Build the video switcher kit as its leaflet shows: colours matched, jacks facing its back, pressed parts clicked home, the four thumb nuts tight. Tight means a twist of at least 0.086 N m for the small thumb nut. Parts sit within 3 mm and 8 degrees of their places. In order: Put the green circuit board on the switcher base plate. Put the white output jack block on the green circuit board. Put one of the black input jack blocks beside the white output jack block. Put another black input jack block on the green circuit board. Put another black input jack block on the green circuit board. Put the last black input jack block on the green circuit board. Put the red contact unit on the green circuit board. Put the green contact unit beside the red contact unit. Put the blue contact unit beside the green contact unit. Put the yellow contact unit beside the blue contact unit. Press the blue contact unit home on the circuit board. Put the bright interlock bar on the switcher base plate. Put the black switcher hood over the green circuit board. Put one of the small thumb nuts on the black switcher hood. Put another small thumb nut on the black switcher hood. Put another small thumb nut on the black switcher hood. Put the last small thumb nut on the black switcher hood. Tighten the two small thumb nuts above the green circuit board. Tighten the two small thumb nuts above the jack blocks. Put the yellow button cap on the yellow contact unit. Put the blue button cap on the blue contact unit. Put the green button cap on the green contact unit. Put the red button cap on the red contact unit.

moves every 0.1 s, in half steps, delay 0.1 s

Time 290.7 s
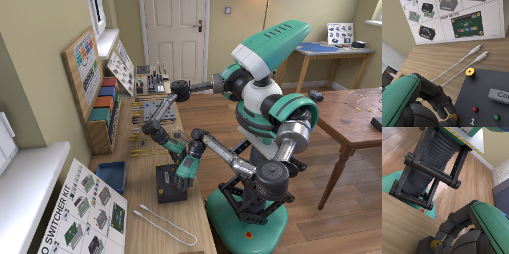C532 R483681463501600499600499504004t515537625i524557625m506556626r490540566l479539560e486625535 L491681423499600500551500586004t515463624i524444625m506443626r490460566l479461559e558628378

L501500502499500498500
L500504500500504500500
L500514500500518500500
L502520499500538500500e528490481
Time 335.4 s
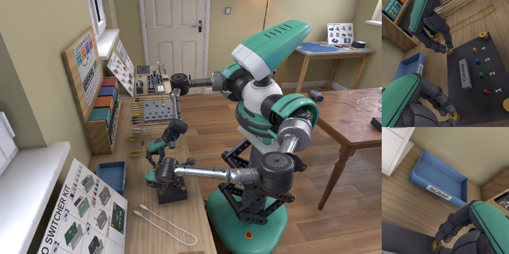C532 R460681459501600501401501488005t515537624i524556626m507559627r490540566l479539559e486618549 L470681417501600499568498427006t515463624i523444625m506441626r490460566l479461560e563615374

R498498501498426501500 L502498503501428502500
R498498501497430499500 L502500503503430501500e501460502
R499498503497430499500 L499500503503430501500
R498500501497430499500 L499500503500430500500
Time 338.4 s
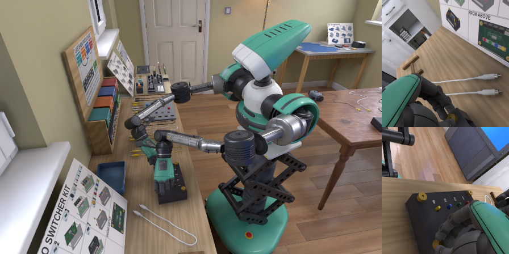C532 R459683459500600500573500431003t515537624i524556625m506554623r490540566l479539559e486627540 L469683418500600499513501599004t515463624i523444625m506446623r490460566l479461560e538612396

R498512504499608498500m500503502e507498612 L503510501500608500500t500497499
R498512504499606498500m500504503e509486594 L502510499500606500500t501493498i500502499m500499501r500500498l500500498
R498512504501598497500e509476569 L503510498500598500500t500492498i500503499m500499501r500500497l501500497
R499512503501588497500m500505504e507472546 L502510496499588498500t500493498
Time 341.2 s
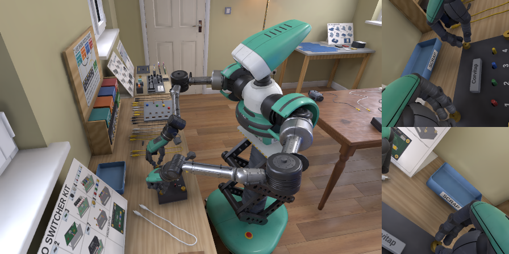C532 R460681459501600500405501470004t515537624i524556625m506557626r490540566l479539559e486617549 L470682417501600499580499440004t515463624i524443626m506444625r491461564l479462558e564617374

R499498503498424501500 L501498504503426501500l500499501
R498498501498426501500 L499500506500426500500r500499501e491476504
R497500502499426498500e506490530 L499500503500426500500
R497500502499424498500 L498498501500424500500
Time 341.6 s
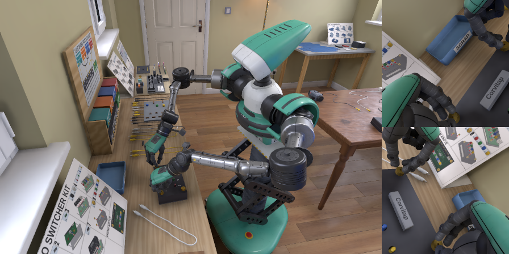C532 R460682459501600501440501420004t515537624i524556625m506556625r490540566l479539559e488616561 L470682418501600500600499497004t515463624i524443626m506444625r490460565l479461559e564611373

R496496501498424501500 L498498501500422500500
R496498501498424501500 L497500502500420500500
R496498501500420500500 L497500502500418500500e448502534
R496498501497416499500e497552471 L498502501500416500500
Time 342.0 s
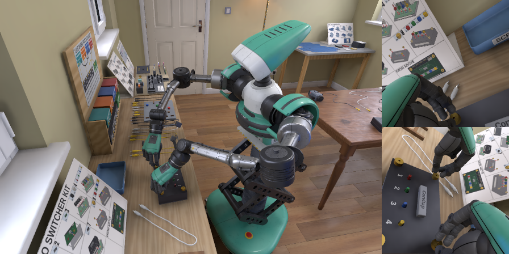C532 R459681460500600501492501400004t515537624i524556625m506556625r490540566l479539559e488618561 L469681418500600501586500552004t515463624i524443626m506444625r490460566l479461559e556612378

R497500499497412499500 L498500501499410498500
R498502501500400500500 L498502504501400497500
R499500498501390502500 L497500502501390497500e429518573
R499500496500386500500 L498502501501386497500
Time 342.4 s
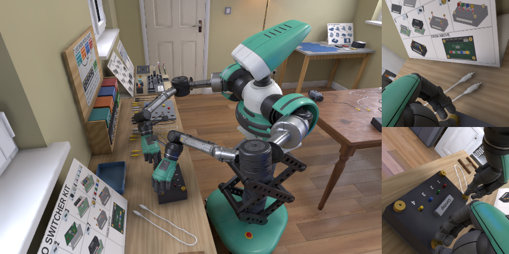C532 R459681460500600500551500414004t515537624i524556625m506556625r490540566l479539559e487625552 L469681419499600501541500591004t515463624i524443626m506444625r490460566l479461559e546614386

R501504497500410500500 L499504503501408497500
R502516499502466499500 L502518503501466497500
R499522503503528501500 L504522502499528498500e509500489
R501516504504576502500 L506514501499576498500e535482452
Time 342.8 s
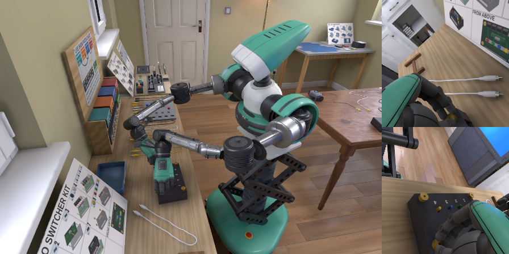C532 R459683459501600499580498440003t515537624i524556625m506554624r490540566l479539559e487627536 L468683418499600500503500600004t515463624i524443626m506445624r490460566l479461559e538618396

R499514506503602501500i500501500m500503502 L506512501499602498500e556488430
R499514506502608499500 L504512499499608498500m501496502e566494427
R499512506502606499500 L504510499501604497500m501494503e572492431
R501512504502596499500i500501500m501503503 L505510497501596497500m501493504e566492445
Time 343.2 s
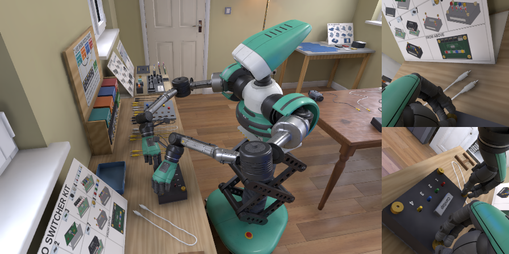C532 R459683459500600500518500402003t515537624i524556625m506555624r490540566l479539559e488625557 L469683419500600500569500572002t516463624i524443626m506447623r490460566l479461559e550615383

R499512503499586498500m501503503 L505510497499588498500m501492504e560494453
R501512502499582498500 L504510495500584500500e554494462
R504514502501582497500m500504503 L504510495500582500500i499501499m501491505e549498469
R503514501501582497500m500505504e501506497 L503512493499582498500m501490505e538496478
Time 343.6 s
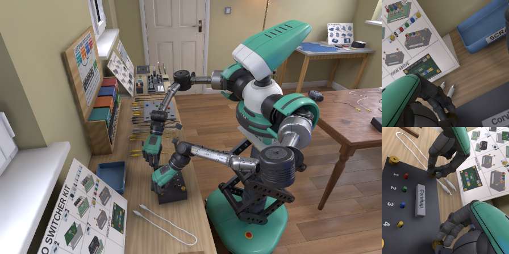C532 R459683459500600500458500409003t515537624i524557625m506555624r490540566l479539559e488620562 L469684419500600500598501519003t515463624i524443626m506447623r490460566l479461559e561613375

R503514501502580499500e499516484 L501512494501580497500
R502512499502576499500m501506504e495516472 L501512494501576497500m501489505
R502514499501574497500m501506504e493516461 L500512493500572500500m501489506
R501514497501574497500m501506504e491514452 L498512494500572500500
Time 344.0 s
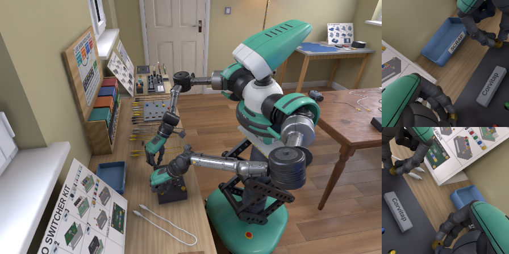C532 R459683459500600500417500445003t515537624i524557625m506555624r490540566l479539559e488623558 L470683418500600499593500464004t515463624i523443625m506446624r490460566l479461559e564612373

R502514499501574497500m500507504e491512445 L497512492500574500500i500502499m500488506e491540504
R501514497502576499500e494514439 L495514493501576497500e481550511
R501516497502582499500m500507504e496518427 L495514493501582497500m500487506e467546523
R498516497501594497500m500508504e501522414 L495514493499594498500i500501500e446538538
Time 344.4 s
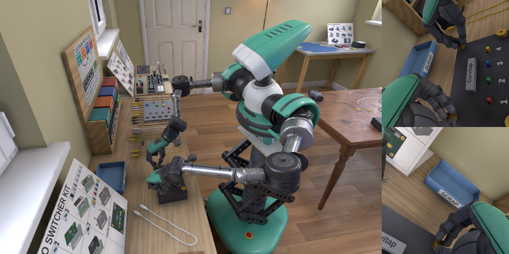C532 R460683459500600500400500497003t515537624i524557625m506555625r490540566l479539559e486625545 L470683418500600499561499421004t515463624i524443625m506445624r490460566l479461559e561619375

R498516497501604497500e509526404 L495514496500604500500e427530556
R498516497501612497500m501509505e514518398 L493514497502612499500m501487506e408522578
R501512497502596499500e513490413 L494510499501596497500e415510581
R501500497500540500500e502462460 L496498501501540497500
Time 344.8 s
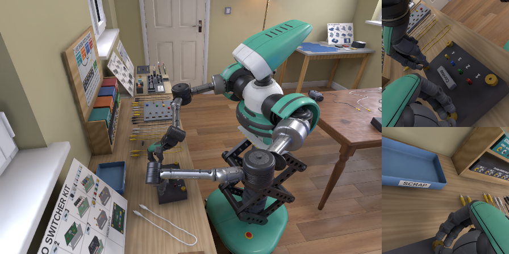C532 R460683459501600500424500565004t515537624i524557625m506555624r490540566l479539559e488626526 L469683417499600500492500400004t515463625i524443625m506445625r490460566l479461559e545623389

R499490498500478500500m501509505 L498490501499480498500i500502500
R498490501498428501500e484464562 L501492502500430500500i500501500m501488504
R499496503498400501500m500504501e485476588 L504496502501400502500i500499500m500495501
R502496503498392501500m499495497 L504496502501392502500m499508496
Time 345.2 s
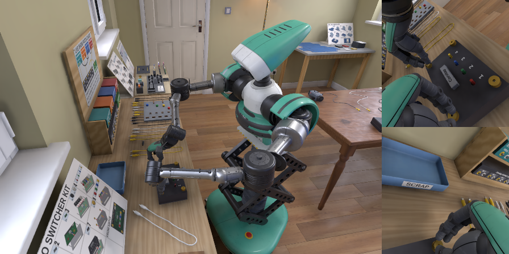C532 R459682459501600500405501530008t515537624i524557625m507564629r490540566l479539559e486619535 L469682417501600499531499405010t515463625i524445625m507432630r490460566l479461559e554621380

R502496503498396501500m499493496 L502494503501396502500m499511495e566460455
R499498503498410501500 L502496503504410502500
R498498501498422501500 L502498503504422502500m500504498e530454484
R500498500497426502500 L502500503501428502500
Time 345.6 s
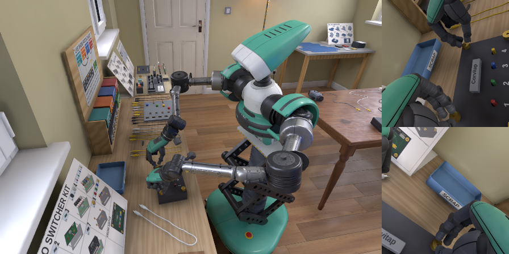C532 R459681459501600501404501471005t515537624i524557625m506557625r490540566l479539559e486618549 L470682417501600499580499440005t515463625i524443625m506442625r490460566l479461559e563615374

R501498502497428502500 L501498504501428502500m500501500e501456502
R499500503497428499500 L501502504503428501500
R497498502499428498500 L499500503500428500500
R498498501499428498500e505490521 L498500501500426500500e477494513
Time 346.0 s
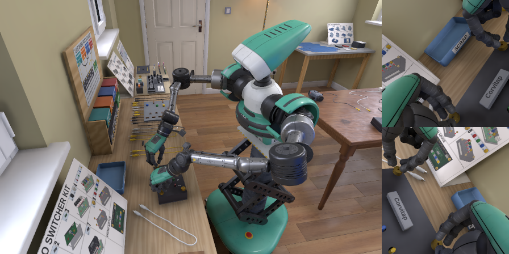C532 R460681459501600501432501427004t515537624i524557625m506557625r490540566l479539559e487617560 L470682418500600500599500487005t515463625i524443625m506443625r490460566l479461559e564607373

R498498501498426501500 L497498502501424502500
R496496501498424501500 L498498501500422500500
R496498501498420501500 L498500501500420500500e450504532
R496498498497418499500e497546475 L497500502500416500500
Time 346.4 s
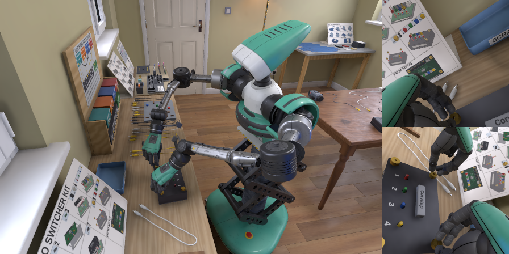C532 R459681460500600501487501401004t515537624i524557625m506557625r490540566l479539559e488618561 L469681418499600501588500548005t515463625i524443625m506443625r490460566l479461559e556607378

R497500499497414499500 L497500502501412497500
R497500499500404500500 L498500504501402497500
R499502498500392500500 L499502503501392497500e430518571
R499502498500386500500 L498502501501388497500
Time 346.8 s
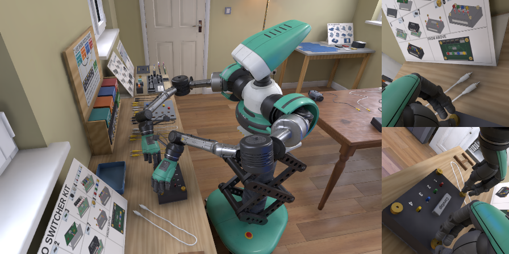C532 R459681459500600500554500416004t515537624i524557625m506557625r490540566l479539559e486626548 L469681419499600501537500593005t515463625i524443625m506443625r490460566l479461559e543610390

R499500498500392500500 L498500501501394497500
R501498497501432502500 L502500503501430497500
R502498499501474502500
hold
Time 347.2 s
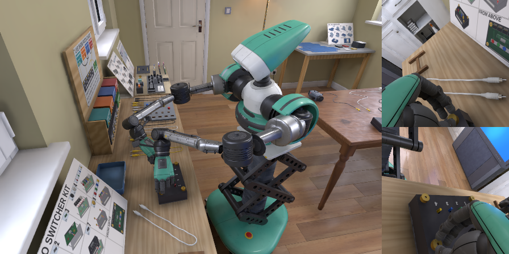C532 R459681459501600499588499453004t515537624i524557625m506557625r490540566l479539559e487626532 L468681418500600500487500599005t515463625i524443625m506443625r490460566l479461559e536614399

hold
R500500500
hold
R500506500501508502500 L500508500500508500500
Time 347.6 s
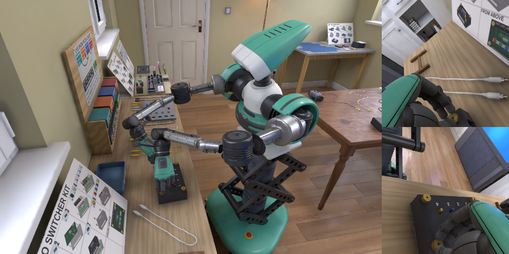C532 R459681459501600499588499453004t515537624i524557625m506557625r490540566l479539559e487626531 L469681419500600500487500599005t515463625i524443625m506443625r490460566l479461559e535614400

R501520502501524502500 L500520500500524500500e508496490
R501522502500552500500 L502522499500552500500e522488468
R499516503500586500500 L503514501500584500500e540480446
R498516504502604499500 L503514501499604498500e556482430
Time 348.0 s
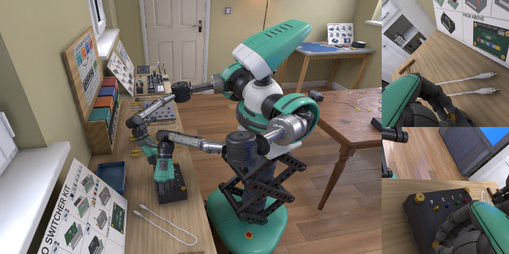C532 R459683459500600500566500425003t515537624i523555624m506556625r490540566l479539559e487628543 L469683419499600500522500597003t515463625i524443625m506447623r490460566l479461559e540612394

R498516504501608497500 L504512499499608498500m500496503e563478432
R498516504500602500500i501502501 L503510498500602500500m501494504
R498516504500592500500i501503502 L502510496500592500500m501493504
R499516503499584498500m501501501 L502512496500586500500m501492505
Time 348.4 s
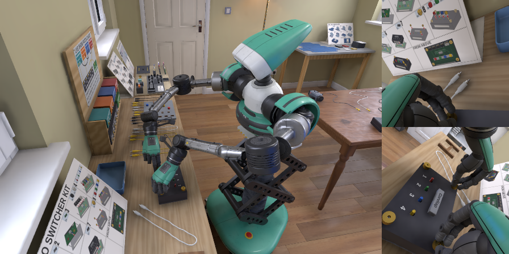C532 R459683459500600500506500400003t515537624i524555624m506556625r490540566l479539559e488625557 L469684419499600500577501564003t516463625i524443625m506447623r490460566l479461559e549608384

R499516503501582497500 L502512496499584498500e553494464
R501516502503582498500i501504502 L501512494501582497500i500501500m501491505e544492472
R501516502503582498500i501505502m500501501 L501514494501582497500m501490505e531488481
R500516500502578499500 L501514494502576499500t499500500m501489506e519490489
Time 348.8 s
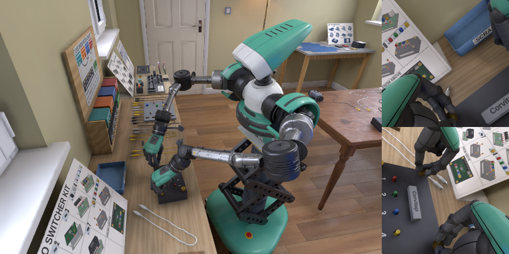C532 R460683459501600499443500418003t515537624i524554625m507557625r490540566l479539559e488621562 L470684418500600499600500501003t515463625i524443625m506447623r490460566l479461559e561606375

R498516501502572499500 L501514494502570499500i500501500e513496494
R498516501502568499500i501506501 L501514494500566500500m501488506
R498516501503566498500 L499514496499566498500m501487506
R499516498503570498500i501507501 L497514495499568498500e498562497
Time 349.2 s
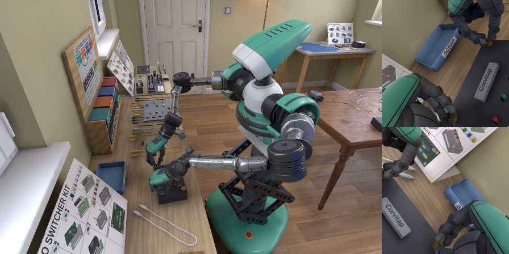C532 R460683459500600499410499455003t515537624i524555625m507556625r490540566l479539559e487623556 L470683418500600499588500453003t515463625i524443626m506446624r490460566l479461559e563607374

R499516498503572498500i501506502 L497514495501572497500m501487506e494582502
R499516498503578498500 L498514494502578499500m501486506e480584514
R497516499502592496500i501507502m499502502 L497514495501592497500m501486506e458566534
R497514499501606497500i500498499 L497514495499606498500m500486506e427544556
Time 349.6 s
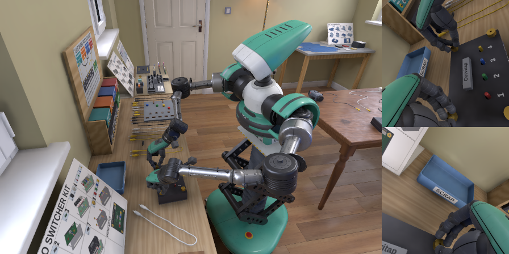C532 R460683459500600499401500512005t515537624i524561627m506554623r490540566l479539559e486626542 L469683417499600499549500413004t515463625i524443626m506444625r490460566l479461559e558622377

R499514498502614496500i499496499m500505504e515522395 L496516498501614497500e408524578
R501510497503600498500i499496499m500507504e513496406 L497512499501602497500m500487506e412510583
R501498497502546499500e503464454 L498500501501546497500
R500490500500484500500i500499500m501508505 L501490502501484497500i499501500m501486506
